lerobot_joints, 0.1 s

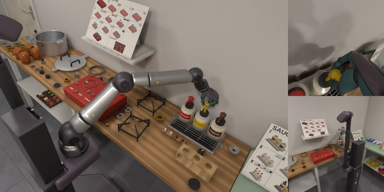R joints 22 52 -27 39 13 54 17, 681 -403 199, 5 1 -100, 60 -80 2, 20, tips 15 27 124, 24 61 126, 6 62 125, -10 43 56, -22 42 51. Torso joints 615. Base. Camera -203 -621 942, 60 46 -65, 64 -77 5
{"j1.pos": 22.0, "j2.pos": 52.2, "j3.pos": -27.5, "j4.pos": 39.4, "j5.pos": 13.4, "j6.pos": 54.0, "j7.pos": 17.3, "grip.pos": 20, "thumb_x.pos": 14.8, "thumb_y.pos": 26.7, "thumb_z.pos": 123.8, "index_x.pos": 24.1, "index_y.pos": 60.7, "index_z.pos": 125.6, "middle_x.pos": 5.9, "middle_y.pos": 61.8, "middle_z.pos": 125.0, "ring_x.pos": -9.9, "ring_y.pos": 43.1, "ring_z.pos": 56.2, "little_x.pos": -21.8, "little_y.pos": 41.8, "little_z.pos": 51.0, "t1.pos": 615.1, "forward.pos": 0.0, "left.pos": 0.0, "turn_left.pos": 0.0}

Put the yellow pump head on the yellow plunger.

{"j1.pos": 22.0, "j2.pos": 52.3, "j3.pos": -27.4, "j4.pos": 39.6, "j5.pos": 13.4, "j6.pos": 53.9, "j7.pos": 17.2, "grip.pos": 5, "thumb_x.pos": 17.7, "thumb_y.pos": 48.0, "thumb_z.pos": 117.4, "index_x.pos": 21.3, "index_y.pos": 46.4, "index_z.pos": 120.2, "middle_x.pos": 5.7, "middle_y.pos": 53.8, "middle_z.pos": 121.9, "ring_x.pos": -10.0, "ring_y.pos": 43.0, "ring_z.pos": 55.9, "little_x.pos": -21.1, "little_y.pos": 41.1, "little_z.pos": 51.6, "t1.pos": 615.1, "forward.pos": 0.0, "left.pos": 0.0, "turn_left.pos": 0.0}
